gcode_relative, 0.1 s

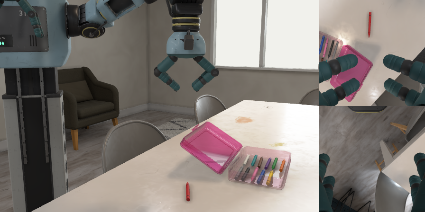R 345 45 368, 0 0 -100, 0 100 0, 112, tips 19 -66 131, 19 66 131, -19 66 131, -19 -66 131. L 552 443 228, -2 0 -100, -20 -98 1, 28, tips 19 20 109, 19 -24 110, -19 -24 110, -19 24 110. Camera 1244 252 336, -96 18 -19, 19 98 -1

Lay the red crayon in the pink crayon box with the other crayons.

T2 G91 G1 X4.8 Y-0.7 Z-7.8 A0.1 B-0.3 C-0.3 S23.0
T2 M100 (thumb) 0.0 -5.3 -2.5
T2 M100 (index) 0.0 2.6 -2.8
T2 M100 (middle) 0.0 2.6 -2.8
T2 M100 (ring) 0.0 -2.6 -2.8
